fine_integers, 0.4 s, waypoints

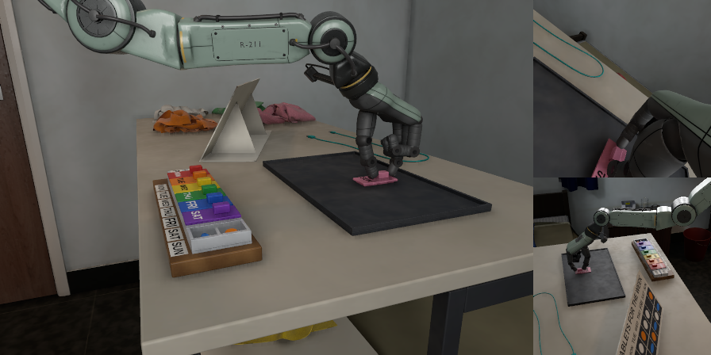R 806 -112 33, 0 0 -100, 100 9 0, 10, tips 19 35 149, 21 76 150, 8 52 90, -14 49 80. Base. Camera 448 -745 230, 20 94 -29, 98 -22 -3
80631,-11178,3288,21245,23137,16,992,1948,3511,14853,2089,7576,15032,788,5250,8954,-1375,4866,7980,0,0,0

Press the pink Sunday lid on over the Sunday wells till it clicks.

80563,-11145,3744,21251,23143,2,0,2049,4110,14664,2199,6718,14820,787,5160,8565,-1375,4866,7580,0,1,1
